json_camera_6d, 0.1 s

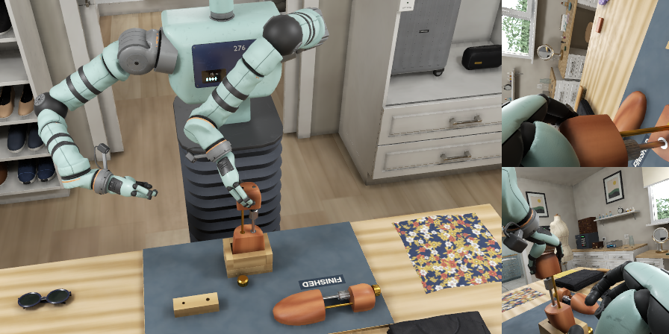R -244 59 1413, 82 16 56, 50 29 -82, 15, tips 14 20 91, 14 59 91, 5 37 62. L -11 71 1364, 55 61 56, -19 -57 80, 49, tips 13 -7 105, 17 -68 105, 3 -69 105. Base. Camera 1153, -1 -78 -62
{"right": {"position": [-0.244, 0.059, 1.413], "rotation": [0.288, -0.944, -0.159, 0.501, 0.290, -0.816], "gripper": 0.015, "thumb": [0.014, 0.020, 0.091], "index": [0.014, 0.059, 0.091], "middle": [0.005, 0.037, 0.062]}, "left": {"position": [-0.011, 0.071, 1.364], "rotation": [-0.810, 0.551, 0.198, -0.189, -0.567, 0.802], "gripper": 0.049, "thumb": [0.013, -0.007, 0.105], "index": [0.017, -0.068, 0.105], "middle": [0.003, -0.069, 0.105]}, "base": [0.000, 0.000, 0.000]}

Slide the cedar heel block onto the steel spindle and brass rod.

{"right": {"position": [-0.244, 0.059, 1.413], "rotation": [0.288, -0.944, -0.159, 0.501, 0.290, -0.816], "gripper": 0.015, "thumb": [0.014, 0.020, 0.091], "index": [0.014, 0.059, 0.091], "middle": [0.005, 0.037, 0.062]}, "left": {"position": [-0.012, 0.075, 1.368], "rotation": [-0.811, 0.551, 0.198, -0.189, -0.567, 0.802], "gripper": 0.034, "thumb": [0.014, -0.029, 0.102], "index": [0.017, -0.057, 0.103], "middle": [0.004, -0.060, 0.103]}, "base": [0.000, 0.000, 0.000]}
